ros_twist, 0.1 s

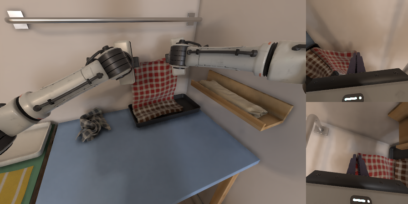R 809 -106 266, 96 -10 -26, -27 -11 -96, 9. L 731 87 265, 96 -2 -26, 26 10 96, 2. Base. Head 0 32. Camera 160 0 427, 85 0 -53, 0 -100 0

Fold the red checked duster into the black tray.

right_twist: {linear: {x: -0.036, y: -0.015, z: -0.035}, angular: {x: 0.05, y: 0.08, z: 0.00}}
right_gripper: {position: 0.005}
left_twist: {linear: {x: -0.035, y: -0.022, z: -0.021}, angular: {x: 0.00, y: 0.00, z: 0.00}}
left_gripper: {position: 0.000}
cmd_vel: {linear: {x: 0.000, y: 0.000}, angular: {z: 0.00}}
head: {pan: 0.00, tilt: 0.00}
